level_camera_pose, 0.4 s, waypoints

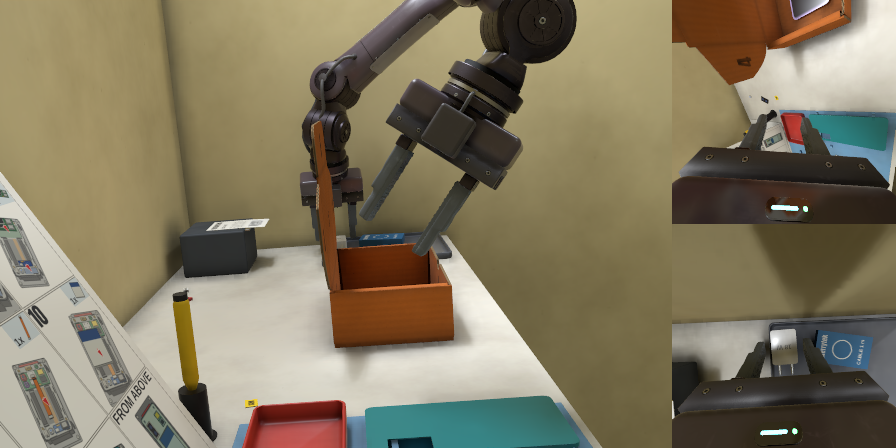R -21 246 1203, 0 94 34, 100 0 2, 54. L 48 118 590, -59 81 2, 75 55 -36, 48. Base. Camera 278, -2 19 98, 100 8 0
R495561551500594534600500502054 L512530398441581502575555464048 B500500500

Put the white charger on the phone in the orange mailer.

R495563551499594534600500503054
